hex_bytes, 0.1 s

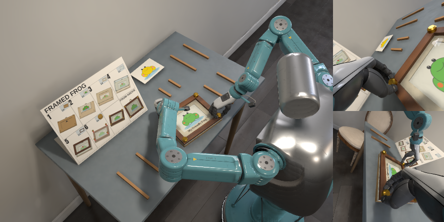R 240 1187 863, 0 100 0, -99 0 -15, 15, tips 14 32 123, 23 61 124, 5 63 124. L -31 1186 858, -1 100 0, 42 0 -91, 15, tips 18 -30 124, 24 -61 126, 6 -59 125. Base. Camera 1234, -1 80 60, 100 1 0

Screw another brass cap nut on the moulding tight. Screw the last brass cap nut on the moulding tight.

800800800800800800FEB8008008008008008008008008007F97FE7FF80A7F4912FFB800800800800800800800800800800800800
